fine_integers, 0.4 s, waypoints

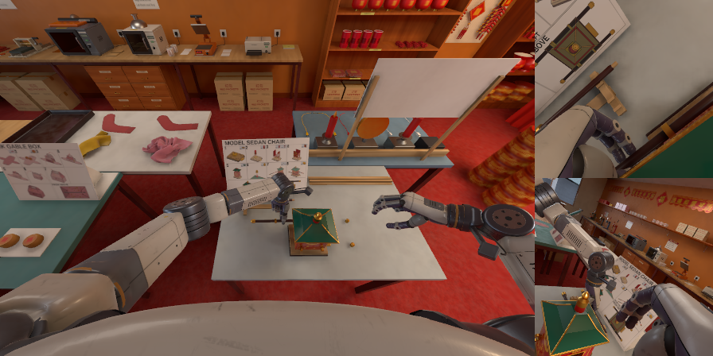R 370 -351 1118, 10 47 -88, 64 65 42, 44, tips 14 18 124, 24 76 125, 6 76 125, -10 40 66, -22 39 59. L 477 -71 880, -57 0 -82, -82 6 57, 11, tips 15 -34 125, 24 -60 125, 6 -59 125, -10 -43 56, -22 -42 51. Base. Head 0 51. Camera 126 0 1612, 63 0 -78, 0 -100 0
36982,-35134,111774,-10495,-27847,-7520,4391,1447,1753,12409,2371,7644,12534,640,7643,12521,-1000,4036,6574,-2167,3896,5927,47689,-7115,87956,18101,-19196,-5695,1097,1454,-3359,12502,2366,-5998,12530,562,-5916,12530,-1044,-4315,5565,-2192,-4188,5081,0,0,0,14,8947

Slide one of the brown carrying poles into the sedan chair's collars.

36987,-35123,111783,-10496,-27847,-7520,4398,1452,1761,12411,2372,7722,12534,643,7685,12518,-1001,4031,6521,-2129,3937,5855,48999,-4395,90070,18898,-18777,-5098,1860,1447,-3023,12447,2367,-6355,12520,563,-6282,12517,-1036,-4057,6402,-2109,-3941,5776,0,7,2,16,8946
